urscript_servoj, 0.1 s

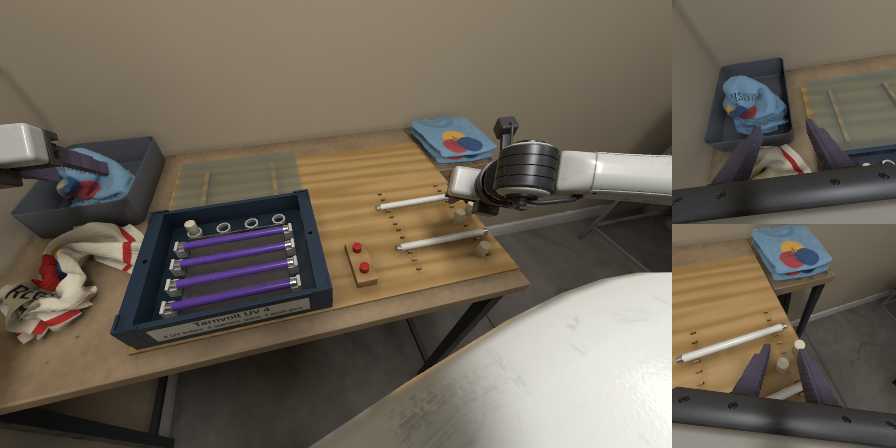R joints 82 96 -96 135 -141 79 93, 396 -495 878, 47 -46 -75, -70 -71 0, 44. L joints 61 22 -30 82 -143 82 13, 712 190 985, 68 -18 -71, -25 -97 0, 70. Torso joints 304. Base. Head -28 47. Camera 140 -37 1272, 60 -32 -73, -47 -88 0
servoj([1.4310, 1.6774, -1.6681, 2.3645, -2.4624, 1.3759, 1.6197]) # right
rq_move(168) # right
servoj([1.0634, 0.3871, -0.5277, 1.4257, -2.5005, 1.4398, 0.2221]) # left
rq_move(116) # left
set_torso([0.304])
set_base([0.000, 0.000, 0.0000])
set_head([-0.4874, 0.8187])

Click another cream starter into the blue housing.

servoj([1.3774, 1.6531, -1.7140, 2.3431, -2.5385, 1.3385, 1.6886]) # right
set_head([-0.4858, 0.8188])
